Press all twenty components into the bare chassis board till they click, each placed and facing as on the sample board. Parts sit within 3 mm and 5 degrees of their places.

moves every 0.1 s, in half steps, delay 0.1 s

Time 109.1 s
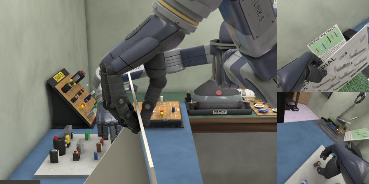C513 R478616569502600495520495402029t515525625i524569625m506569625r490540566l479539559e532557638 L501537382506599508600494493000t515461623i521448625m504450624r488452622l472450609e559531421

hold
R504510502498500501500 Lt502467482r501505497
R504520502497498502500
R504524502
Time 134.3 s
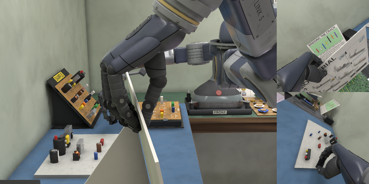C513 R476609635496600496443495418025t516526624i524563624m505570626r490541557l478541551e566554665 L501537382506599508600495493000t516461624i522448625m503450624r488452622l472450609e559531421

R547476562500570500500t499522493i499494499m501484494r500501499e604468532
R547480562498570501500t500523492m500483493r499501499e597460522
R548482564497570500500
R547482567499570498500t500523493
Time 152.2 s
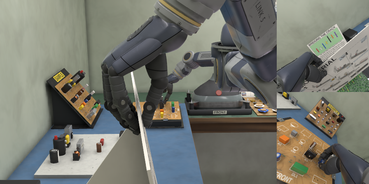C513 R526618716488599501401488509002t515538624i525555626m506556625r490543556l478542551e613561665 L501537381506599509600495493000t515461624i521449625m504450624r488451622l472450609e558531421

R501506502
R501500502
R501494502 Lm501510494r500503498
R501494502
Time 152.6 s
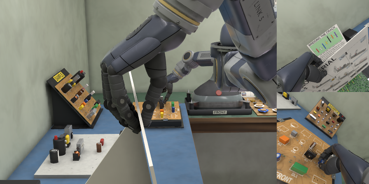C513 R526618716489599500401489509002t515538624i525555626m506556625r490543556l478542551e613560665 L501537382506599508600495493000t515461624i521449625m504450624r488452622l472450609e558531421

R501492502
Lm503511493
hold
hold
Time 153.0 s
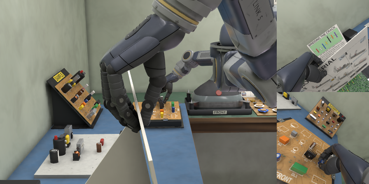C513 R526617716489599500401489508002t515538624i525555626m506556625r490543556l478542551e613560665 L500537382506599508600494493000t515461624i521449625m503450624r487452622l472450609e558531421

R501494502t501508497i498496498m500497498 Lm501509495r501504498
R501496502t499500500i500499500m500499500
R501498502t500499500i500501500m500502500
Rt500498500i500503500m500503500
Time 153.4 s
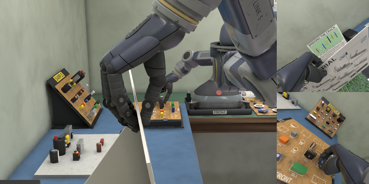C513 R525617716489599500401489509005t515537624i525556626m506557625r490543556l478542551e613560665 L501537382506599508600494493000t515461624i521449625m505450624r487452622l472450609e558531421

R503500500t500497500i500504500m500504500
Rt500494500i500508500m500506500r500499502l500499501
Rt500494500i499507499r500498506l500500503
Rt500496500i499504499r500498506l500499503
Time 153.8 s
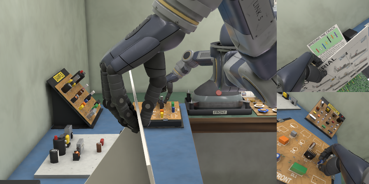C513 R525617716489599500401489509015t515532624i525563626m506563625r490542557l478541552e613560665 L501537382506599508600494493000t515461624i521449625m505450624r487452622l472450609e558531421

Rr500497504l501498506
Ri500499500r500500504
R502502499l500500503
R500502497r500501503l500500502
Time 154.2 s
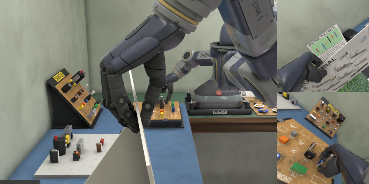C513 R526617716489599500401489509020t515529624i524565625m506564625r490540563l479539558e613561665 L501537382506599508600494493000t515461624i521449625m505450624r487452622l472450609e558531421

hold
hold
hold
R503482500
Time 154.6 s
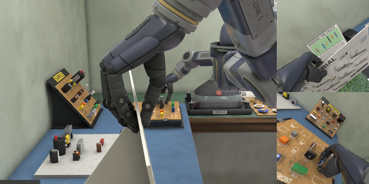C513 R525618716489599500401489509020t515529624i524564625m506564625r490540566l478539559e614561665 L501537382506599508600494493000t515461624i521449625m505450624r487452622l472450609e558531421

R501464494
R494448475e518464502
R486442449t500498500i500503500m500503500e524458500
R475446420e529454496
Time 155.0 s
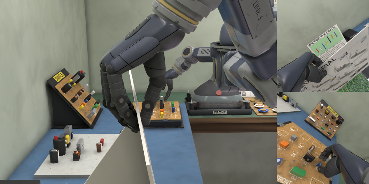C513 R524609712489599500401489509020t515529624i524564625m506564625r490540566l478539559e617554665 L501537382506599508600494493000t515461624i521449625m505450624r487452622l472450609e558531421

R466458394m500502500e527452496
R462472380
R459482377499498498500
R459490377e485448506
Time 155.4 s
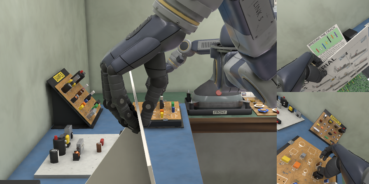C513 R517601692489599501401489509024t514527624i524567625m506567625r490540566l478539559e621546665 L501537382506599508600494493000t515461624i521449625m505450624r487452622l472450609e558531421

R458496375e470440509
R458500375500500500500e454438511
R458504375
R458508375499500498500
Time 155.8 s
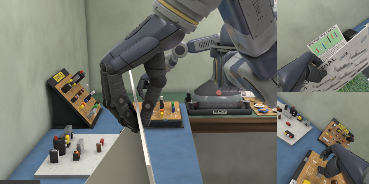C513 R506600661490600501401490507024t514527624i524567625m506567625r490540566l478539559e611531668 L501537382506599508600494493000t515461624i521449625m505450624r487452622l472450609e558531421

R458510375
R459512377
R459514380498500501500e398544509
R459516380e387548499
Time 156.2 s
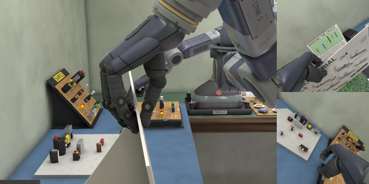C513 R497603633491600501401491507024t514527624i524567625m506567625r490540566l478539559e590536671 L500537382506599508600494493000t515461624i521449625m505450624r487452622l472450609e558531421

R460520379500498500500e375548486
R460522381e373544473 Lt503466481i498523487r501505498e500498500
R462524387e379544461
R468526400e393536453
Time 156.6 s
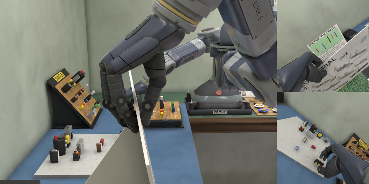C513 R487608607492600501401492506024t514527624i524567625m506567625r490540566l478539559e563546665 L500537382506599508600494493000t515461624i521449625m505450624r487452622l472450609e559531421

R473528416500500500500 Lr501503498
R480528433
R486526449
R492524469 Lt503466482r501505498
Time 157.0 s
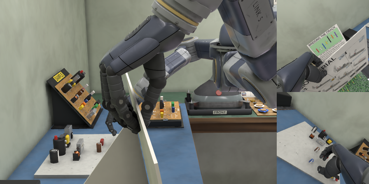C513 R481614589492600501400492506024t514527624i524567625m506567625r490540566l478539559e548553656 L500537382506599508600494493000t515461623i520448625m505450624r487452621l472450609e559531421

R497520485
R499510496
Lr501503498
hold
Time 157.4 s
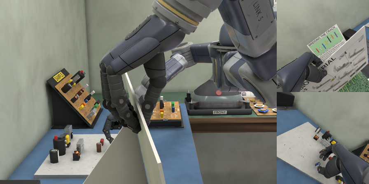C513 R480618586492600501400492506024t514527624i524567625m506567625r490540566l478539559e546555654 L501537382506599508600494493000t516461624i520448625m505450624r487453622l472450609e559531421

hold
hold
hold
hold
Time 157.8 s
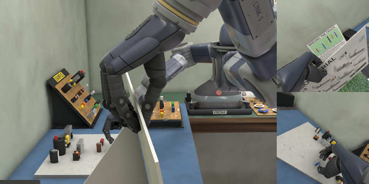C513 R480618586492600501400492506024t514527624i524567625m506567625r490540566l478539559e546555654 L500537382506599508600494493000t515461624i520448625m505450624r488452621l472450609e559531421

R502498503
Re497492500
hold
R503498500
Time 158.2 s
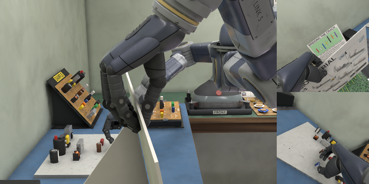C513 R480617586492600501400492506024t514527624i524567625m506567625r490540566l478539559e546554654 L500537382506599508600494493000t515461624i520448625m505450624r488452621l472450609e559531421

R503500500
R503508500
R503516500
R503520500
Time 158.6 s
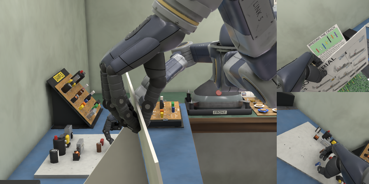C513 R480619586492600501400492506024t514527624i524567625m506567625r490540566l478539559e546556654 L500537382506599508600494493000t515461624i520448625m505450624r488452621l472450609e559531421

R503520500t501505500i500497500m500496500
R504514502i500496500m500495500
R504508502t500505500i499496500m500495500
Rt500504500i499496500m500495500
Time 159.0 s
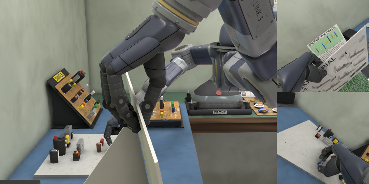C513 R480623585492600501400492506016t515532624i524563625m506562625r490540566l478539559e546558653 L500537382506599508600494493000t515461624i520448625m505450624r488452621l472450609e559531421

Rt500504500i500496500m500495500
Rt500504500i500496500m500495500
Rt500504500i500496500m500495500
Rt499500500i500495500m500499500
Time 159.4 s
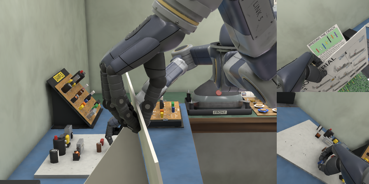C513 R480623585492600501400492506007t515535625i524559625m506557626r490540566l478539559e546558653 L500537382506599508600494493000t515461624i520448625m505450624r488452621l472450609e559531421

Ri500495500
Rt500503499i500499500m500498499
Rt501510497i499499499m500495498r500500499
R501498502t502515495i499497498m499493497r500500497l501500497
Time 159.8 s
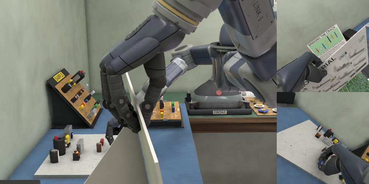C513 R480623585492600501400492506006t515536625i524557626m507557626r490540565l478539559e546558653 L500537382506599508600494493000t515461624i520448625m505450624r488452621l472450609e559531421

R502486503t502513496
R507470510i499495498r500500497e503476508
R516460533t501511497i499494498r500500497l501500498
R525456556l501500498
